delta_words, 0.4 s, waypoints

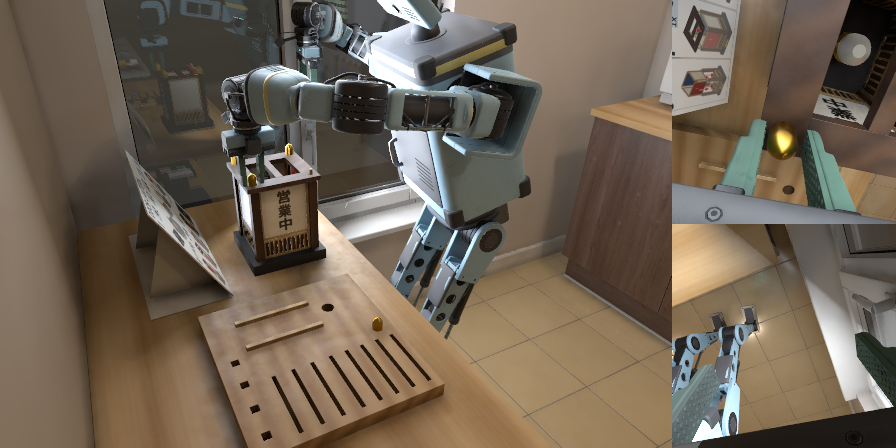R -92 411 1637, 0 100 0, -31 0 95, 110. L -204 499 1103, 0 100 0, 90 0 44, 30. Base. Camera 757, -1 49 87, 100 1 0

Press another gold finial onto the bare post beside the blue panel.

R right 0 L up 29 close 1 B500500500
